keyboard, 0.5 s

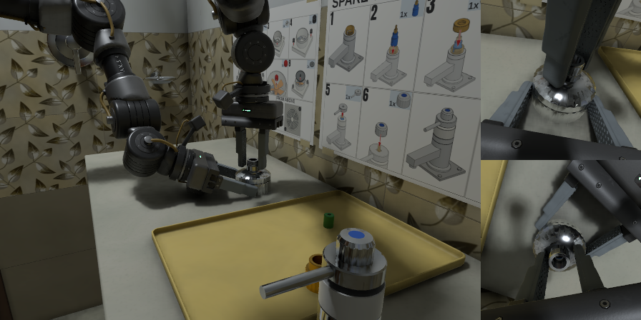R 22 206 644, 0 100 0, -90 0 43, 33. L 10 250 641, 91 37 18, 19 0 -98, 71. Camera 264, 0 30 95, 100 1 0

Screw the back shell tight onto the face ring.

R> s1 q57 L> x9
